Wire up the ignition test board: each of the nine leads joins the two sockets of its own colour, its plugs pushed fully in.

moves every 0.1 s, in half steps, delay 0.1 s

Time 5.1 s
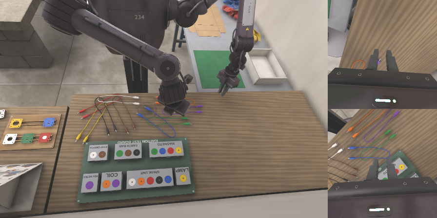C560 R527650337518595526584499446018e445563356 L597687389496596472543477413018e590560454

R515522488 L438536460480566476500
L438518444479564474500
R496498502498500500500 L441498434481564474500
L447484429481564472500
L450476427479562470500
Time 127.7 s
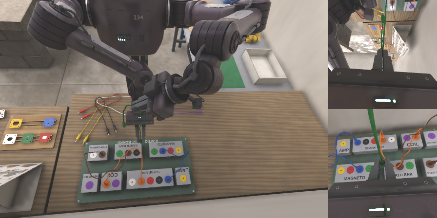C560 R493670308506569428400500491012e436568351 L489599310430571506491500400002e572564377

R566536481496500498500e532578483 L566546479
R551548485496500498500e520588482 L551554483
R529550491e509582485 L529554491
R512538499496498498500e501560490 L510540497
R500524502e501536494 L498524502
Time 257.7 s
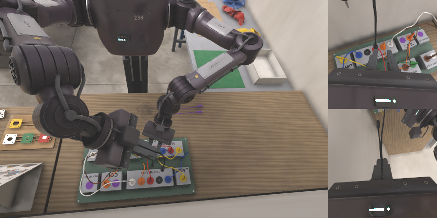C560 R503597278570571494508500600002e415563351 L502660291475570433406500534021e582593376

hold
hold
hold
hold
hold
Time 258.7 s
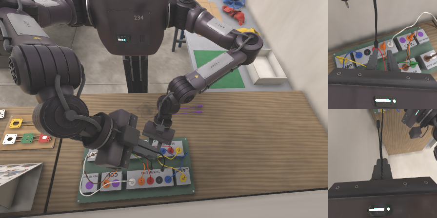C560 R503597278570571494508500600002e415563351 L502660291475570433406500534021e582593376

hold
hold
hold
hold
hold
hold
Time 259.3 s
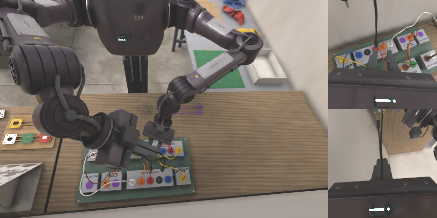C560 R503597278570571494508500600002e415563351 L502660291475570433406500534021e582593376

L505516489502500498515
L510530477504500498500
L507532465506500497500
L500524458506500497500
L492514465
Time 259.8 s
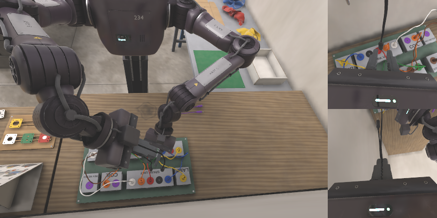C560 R504597278570571494508500600002e415563351 L504666285477573436406500534021e580595373

L491504475502500500500
L495498488
hold
hold
hold
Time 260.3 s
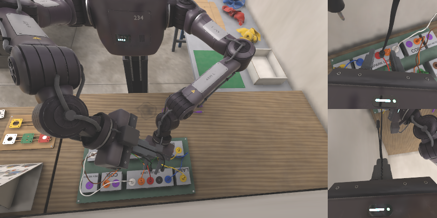C560 R503597278570571494508500600002e415563351 L502667280477574437406500534036e576596370

hold
hold
hold
L498496500500500500465
L498496496
hold
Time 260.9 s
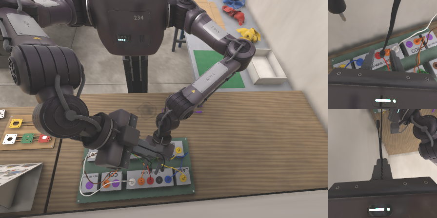C560 R503597278570571494508500600002e415563351 L502667279477574437406499534036e575595370

L498498500
hold
hold
hold
hold
R523522488 L523518488498500500500
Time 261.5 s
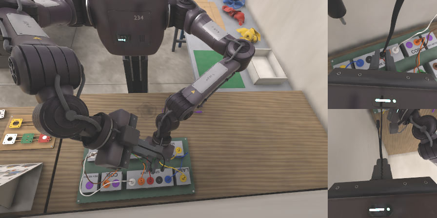C560 R503597278570571494508500600002e415563351 L502667279477574437406499534012e575595369

R545550471 L545540471494500501500e506518503
R549576469 L549564469494500503500
R538584478e539546484 L538574478494500503500
R517560490 L519556490494500501500
R498528502 L502526500
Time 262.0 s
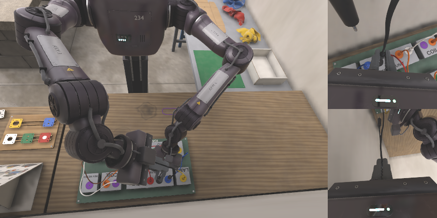C560 R513612271570571495508499600002e426571348 L512680272476572435406500534012e576601370

R491508507 L495506507
hold
hold
hold
hold
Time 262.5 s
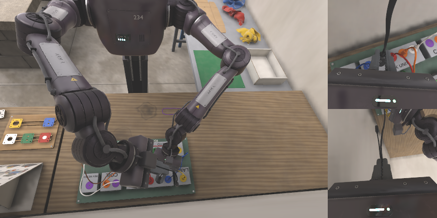C560 R513616271570571494508500600002e426573347 L512684272476571433406500534012e576603370

hold
R495496507
hold
hold
hold
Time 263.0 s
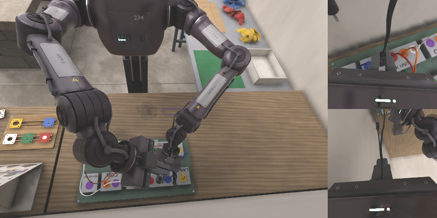C560 R514616271570571494508500600002e426572347 L512684272476571433406500534012e576603370

R496500504
hold
hold
hold
hold
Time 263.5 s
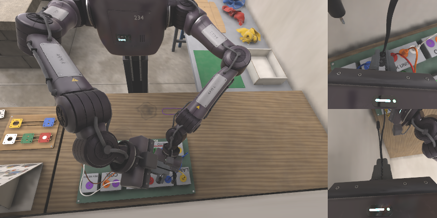C560 R513616271570571494508500600002e426572347 L512684272476571433406500534012e576603370

hold
hold
hold
hold
R497506506 L501512508
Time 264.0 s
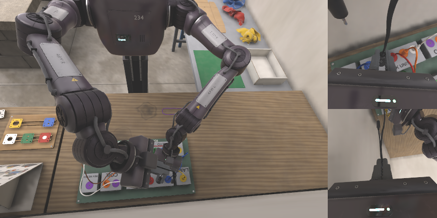C560 R513616271570571494508500600002e426572347 L512684272476571433406500534012e576603370

R497514506 L501524514
R497526508 L501526512
R499532508 L498520504
R499536508 L498518502
R497532508 L498516500
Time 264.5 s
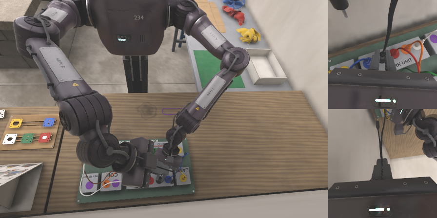C560 R514621272570571494508500600002e424575346 L513690274476571433406500534012e576606371

R497526508 L498518500
R499518508 L498520502
R498510504 L498514504
R496504502
hold
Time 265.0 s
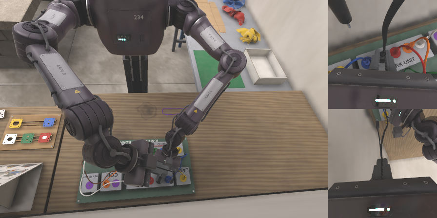C560 R514628273570571494508500600002e422578345 L513693274476570433406500534012e575608370

hold
hold
hold
hold
hold
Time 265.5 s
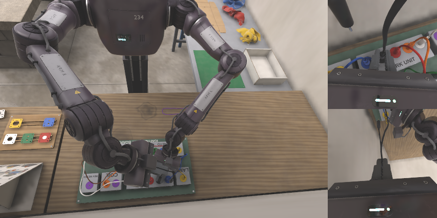C560 R514628273570571494508500600002e422578345 L513693274476570433406500534012e575608370

hold
L498514502
L498522502
R498500502 L498530502
L498540502
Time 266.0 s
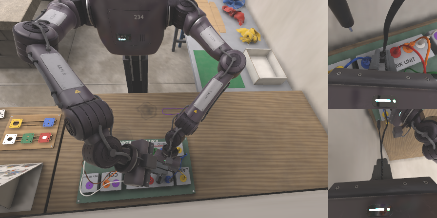C560 R514627273570571494508500600002e422578345 L513694274476570433406500534012e575609370

L498538502
L498530504
L498518504
L498506504
L498502504
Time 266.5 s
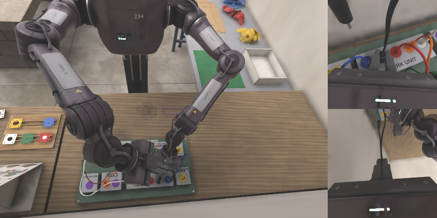C560 R514628273570571494508500600002e423578345 L513695273476569432406500534012e574610370

hold
hold
hold
hold
L498502504500500500510
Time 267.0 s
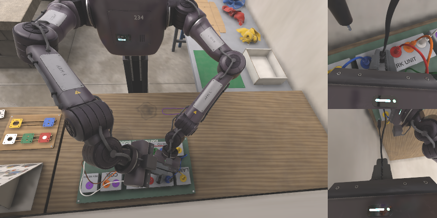C560 R514628273570571494508500600002e422578345 L513695273476570433406500534012e575609370

L498502504500500500509
hold
hold
L498496504
L501478512
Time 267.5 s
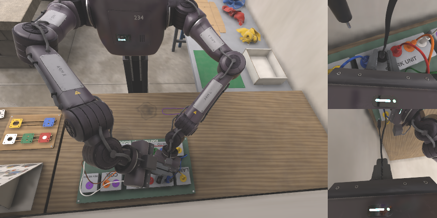C560 R514628272570571494508500600002e422578345 L513696274476570433406500534021e575610370

L504460522
R493500509 L502450524
R487502511 L494442525
R481502514 L484432540e519464512
R476504518 L478424560
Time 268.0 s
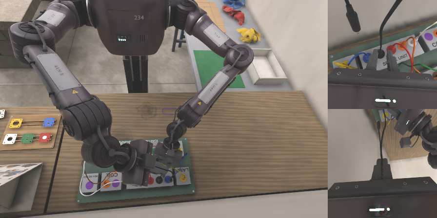C560 R512628274570571494508500600002e420578345 L513683279476570433406500534021e580604374

R470506521 L473426575
R466508525 L474432579
R461510530 L477446569502500500500
R457512530 L481464552
R455512531 L487482527
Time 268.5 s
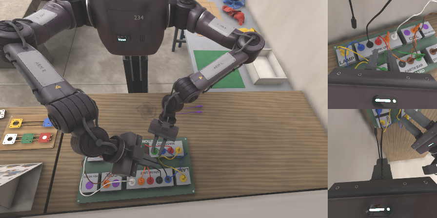C560 R504630280570571494509500600002e407579346 L507666298476570433406500534021e587596381

R457512530
R461510528
R466508525e465498512
R472506523
R478504518
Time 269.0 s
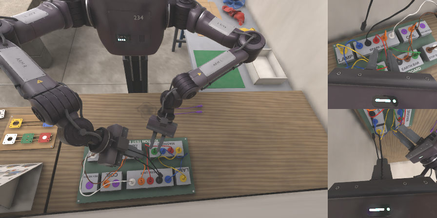C560 R493634286570571494509500600002e393580349 L505665300476571434406500534021e587595381

R483504514
R487502511 L500498502
hold
hold
hold
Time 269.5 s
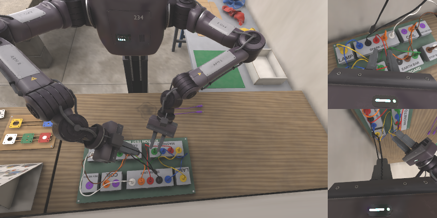C560 R490635289570571494508500600002e388580351 L506665300476571434406500534021e587595381

hold
hold
hold
R500498502 L500498502
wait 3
L507508469498500500516
L516518434e482508476
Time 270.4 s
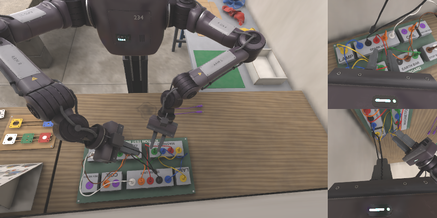C560 R490634289570571494508500600002e389580351 L506665299476570433406500534021e587595381

L512522416498500500500e469508467
L502516415e462512460
L496506438498502502500e471510469
L493498467e480506480
L495496490498500500500e489504487
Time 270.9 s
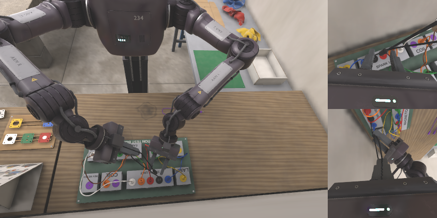C560 R490635288570571494508500600002e389580351 L508669279475569433406500535037e581597374

Le491502495
hold
R500500502
hold
hold
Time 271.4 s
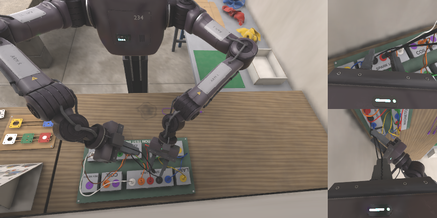C560 R490634289570571494508500600002e389580351 L507669278475569432406500534037e580597373

hold
hold
hold
L494506501500500500464
L490512501
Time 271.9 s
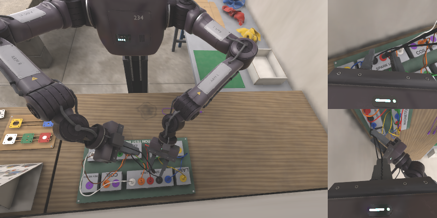C560 R490635289570571494508500600002e389580351 L507669278475569432406500534037e580597373

L492510501
hold
hold
hold
hold
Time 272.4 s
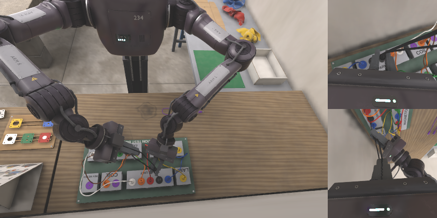C560 R490635289570571494508500600002e389580351 L506671278475569432406500534012e578598372

hold
R478512502 L454498561496500500500
R456532502 L407498618492500503500
R442558504 L395498633492498501500e482514486
R440582504 L409504614494500501500e472512477
R446598501 L446524566
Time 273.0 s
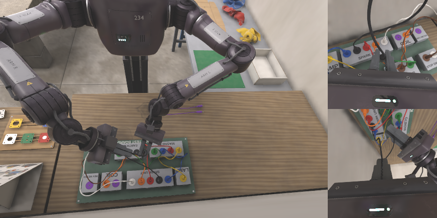C560 R483642288570571494508500600002e383583352 L491671297475566429406500534012e578600371

R452604499 L486546519
R459600496 L502550500
R464602502 L504546502
R464602504e504540496 L502532504
R464598506 L500518504
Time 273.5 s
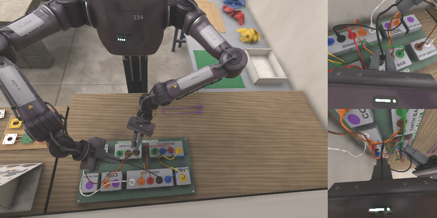C560 R470670288570571495508500600002e379596354 L484682305474565429406500534012e574605369

R470580505 L500506502
R480560502
R490532501
R498508502
hold
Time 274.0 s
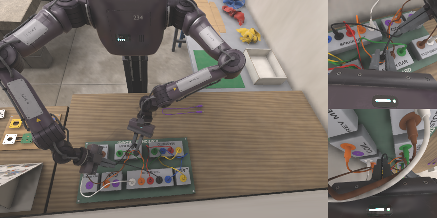C560 R463690288571571494508500600002e379604353 L484684305474565429406501534012e573606369

hold
R500498502
hold
hold
R502500502
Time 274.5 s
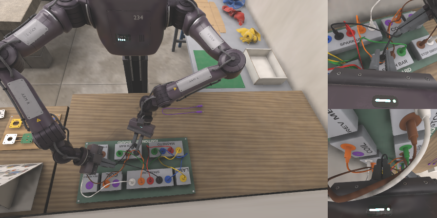C560 R463690288570571494508500600002e379604353 L484684305474565429406501534012e573606369

hold
R500498502
hold
hold
R500498502500500500516 L510500497
L517504492
